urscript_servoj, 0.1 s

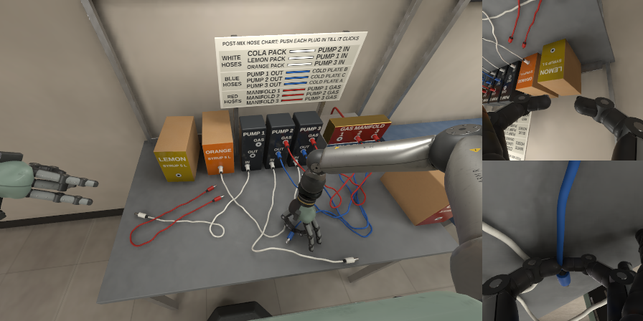R joints 82 44 -122 96 -57 10 -82, 398 -246 8, -30 16 -94, -72 -68 12, 0, tips 0 -10 127, 23 88 139, 0 5 129, -23 78 145. L joints 127 100 -114 123 -62 9 -7, 491 389 333, 54 -38 -75, 58 82 0, 25, tips 0 22 129, 23 -103 129, 0 -21 130, -23 -102 129. Torso joints 812. Base. Camera 132 -9 736, 66 -9 -75, -13 -99 0
servoj([1.4351, 0.7755, -2.1216, 1.6831, -1.0031, 0.1763, -1.4270]) # right
rq_move(255) # right
set_thumb([0.000, -0.010, 0.127]) # right
set_index([0.023, 0.088, 0.139]) # right
set_middle([0.000, 0.005, 0.129]) # right
set_ring([-0.023, 0.078, 0.145]) # right
servoj([2.2219, 1.7431, -1.9914, 2.1491, -1.0889, 0.1490, -0.1205]) # left
rq_move(204) # left
set_thumb([0.000, 0.022, 0.129]) # left
set_index([0.023, -0.103, 0.129]) # left
set_middle([0.000, -0.021, 0.130]) # left
set_ring([-0.023, -0.102, 0.129]) # left
set_torso([0.812])
set_base([0.000, 0.000, 0.0000])

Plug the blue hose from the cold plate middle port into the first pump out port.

servoj([1.4995, 0.8305, -2.0907, 1.7683, -1.0541, 0.1862, -1.3775]) # right
set_thumb([0.000, 0.007, 0.115]) # right
set_index([0.023, 0.082, 0.143]) # right
set_middle([0.000, -0.022, 0.106]) # right
set_ring([-0.023, 0.077, 0.146]) # right
servoj([2.2225, 1.7451, -1.9903, 2.1510, -1.0904, 0.1489, -0.1206]) # left
set_base([0.000, 0.000, 0.0001])
